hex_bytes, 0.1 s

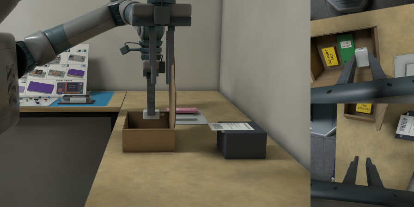R 14 107 815, 0 100 0, 100 0 2, 22. L -14 252 1129, 0 100 0, -1 0 100, 35. Base. Camera 335, 0 20 98, 100 0 0

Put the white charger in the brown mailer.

800800800800800800D3680280188C800800800C32800800800
